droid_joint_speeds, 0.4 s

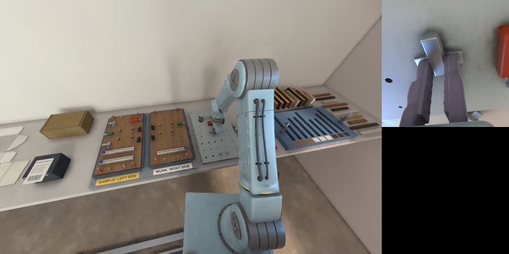R joints -6 40 0 109 -9 36 75, 546 51 18, 0 0 -100, 98 21 0, 13. Torso joints 488. Base. Head 2 49. Camera 17 187 656, 65 2 -76, 3 -100 0

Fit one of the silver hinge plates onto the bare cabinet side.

[0.00, -0.02, 0.00, 0.00, 0.00, 0.02, -0.01, 1.00, 0.000, 0.000, 0.000, 0.000, 0.00, 0.00]
